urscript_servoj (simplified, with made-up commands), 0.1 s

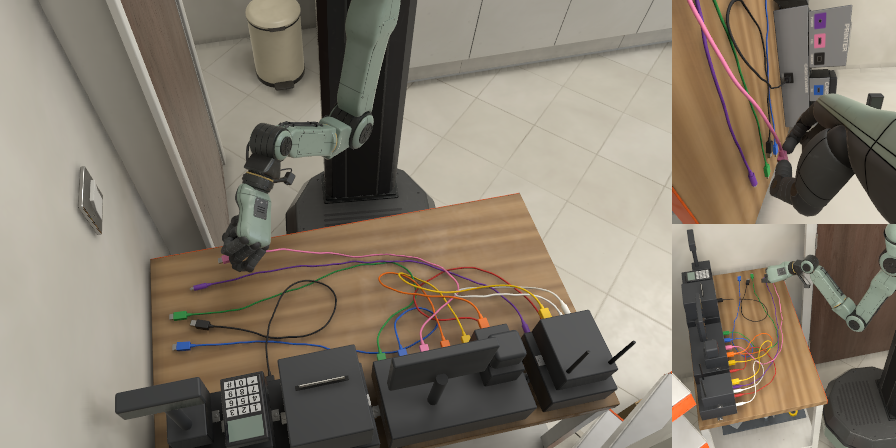R joints 41 9 122 14 -72 -70, 542 -367 77, 25 -69 -67, 96 28 7, 3, tips 22 40 128, 24 71 131, 8 54 75, -13 52 67. Torso joints 573. Base. Camera 1149 -177 1108, -55 4 -84, 9 100 -2
servoj([0.7219, 0.1597, 2.1277, 0.2371, -1.2566, -1.2143])
rq_move(248)
set_thumb([0.022, 0.040, 0.128])
set_index([0.024, 0.071, 0.131])
set_middle([0.008, 0.054, 0.075])
set_ring([-0.013, 0.052, 0.067])
set_torso([0.573])
set_base([0.000, 0.000, 0.0000])

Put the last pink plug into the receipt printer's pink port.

servoj([0.7330, 0.2069, 2.1116, 0.3863, -1.3319, -1.3339])
rq_move(255)
set_thumb([0.024, 0.054, 0.122])
set_index([0.027, 0.057, 0.124])
set_base([0.000, 0.000, 0.0001])
